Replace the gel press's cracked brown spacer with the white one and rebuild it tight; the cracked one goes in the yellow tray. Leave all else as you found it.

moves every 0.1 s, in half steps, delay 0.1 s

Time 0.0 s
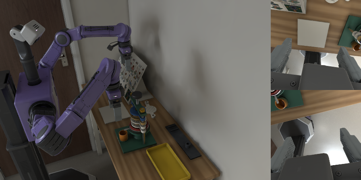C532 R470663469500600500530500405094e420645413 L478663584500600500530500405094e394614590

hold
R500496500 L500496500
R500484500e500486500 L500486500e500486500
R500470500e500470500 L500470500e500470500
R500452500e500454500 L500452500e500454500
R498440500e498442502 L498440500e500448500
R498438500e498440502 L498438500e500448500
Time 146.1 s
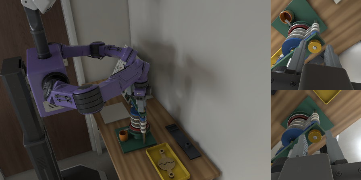C532 R499680499500600500478500403038e453615429 L486680538500600500554500584038e436639604

R498440406500432500540 L443438578500432500540e474442598
R500448398500426500540 L439448582500426502540
R501460410498434500540 L446458573500434502540
R500470434498450500519 L459470555500450502517
R502482460498468500500 L474482534500468502500
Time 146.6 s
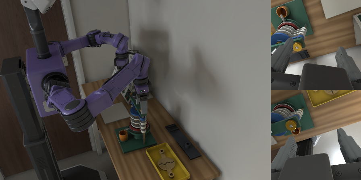C532 R499665481500600501523501403084e444626419 L476665552501600500512500599087e431627622

R501492480 L487492517
hold
hold
hold
hold
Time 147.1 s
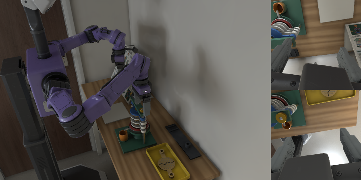C532 R499663476500600500536500407093e442629417 L472663556500600500498500600094e428623626

hold
hold
hold
hold
hold
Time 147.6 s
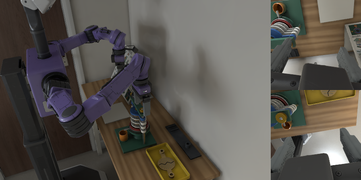C532 R499663476500600500536500407093e442629417 L472663557500600500498500600094e428623626

hold
hold
hold
hold
hold
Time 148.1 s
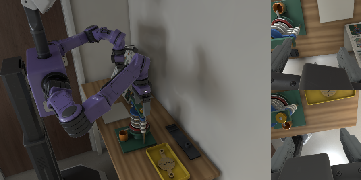C532 R499663476500600500536500407093e442629417 L472663556500600500498500600094e428623626

done
